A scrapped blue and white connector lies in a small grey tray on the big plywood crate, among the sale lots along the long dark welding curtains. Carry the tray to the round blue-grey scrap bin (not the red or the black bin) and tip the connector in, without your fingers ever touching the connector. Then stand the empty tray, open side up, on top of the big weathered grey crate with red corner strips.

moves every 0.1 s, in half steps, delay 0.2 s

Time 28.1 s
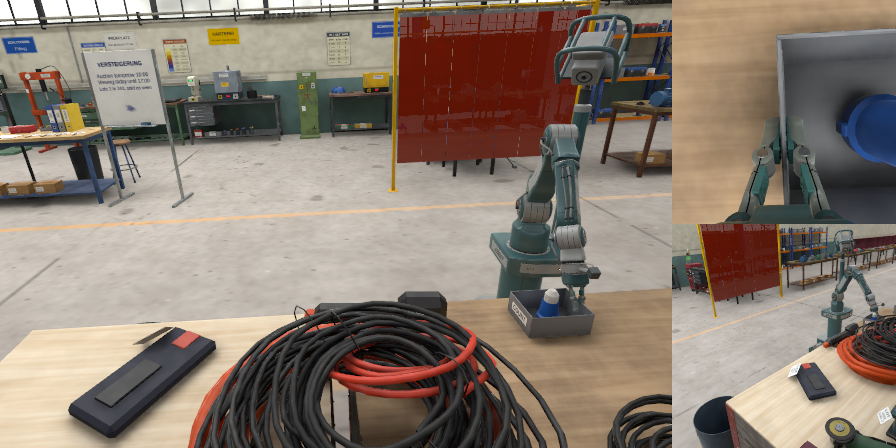C523 R664673490503587451400500494002

R501432509499510502500
R502414520499514502500
R504402533499518502500
R508406547499520502500
R510418560499520502500
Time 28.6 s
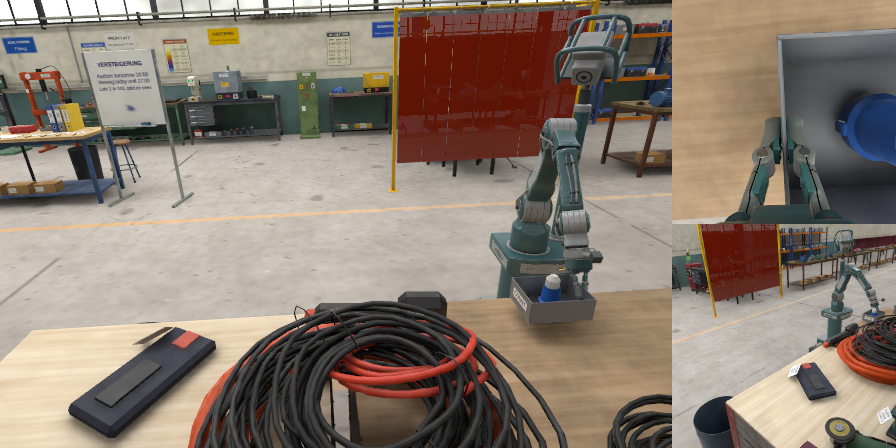C523 R664656493499587451400501503002

R510438560499516502500
R509460549501512503500
R504478531502506501500
R501490515500502500500
hold
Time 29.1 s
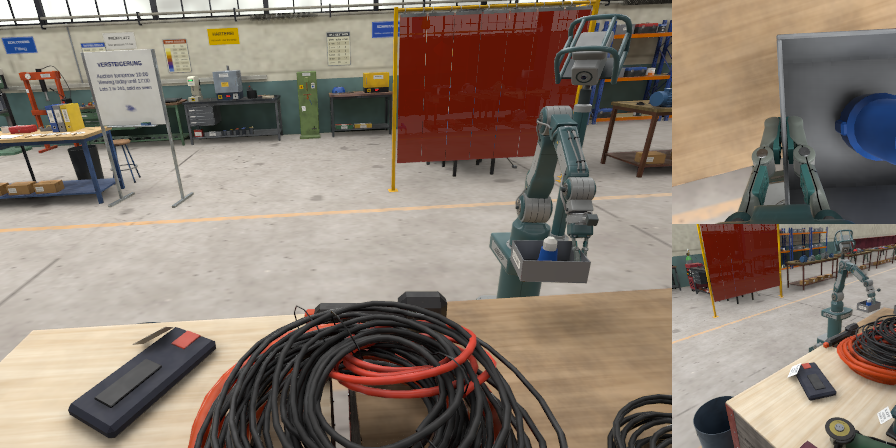C523 R667640506491587452402500519002

hold
R499494502501500504500
B500498497
B500491491
R495496503 B500482482
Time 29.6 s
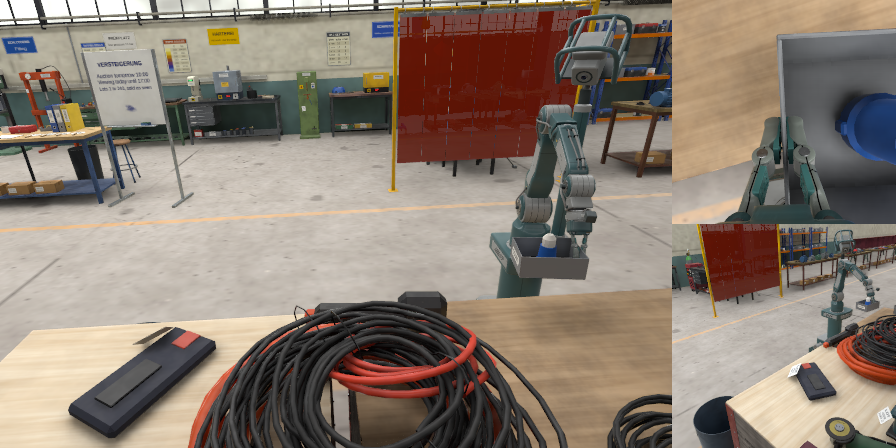C523 R667640507490587452402500519002

B499473473
B499464464
B498457456
B498451449
B497446443
